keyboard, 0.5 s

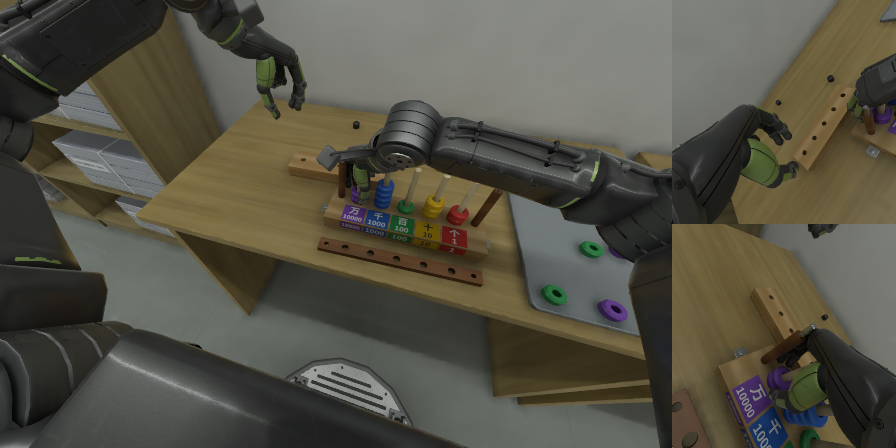R 44 359 379, -1 100 4, -31 -4 95, 39, tips 14 19 124, 23 72 125, 5 75 125, -10 42 57, -22 41 52. L -99 223 469, 2 100 2, -66 3 -75, 32, tips 15 -23 124, 24 -70 125, 6 -71 126, -10 -40 66, -21 -40 59. Base. Camera 1224, 0 78 62, 100 0 0

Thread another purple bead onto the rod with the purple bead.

R> r44 z3 thumb 1 1 0 index 1 1 0 middle 1 -1 0 ring 0 1 6 little 1 -2 4
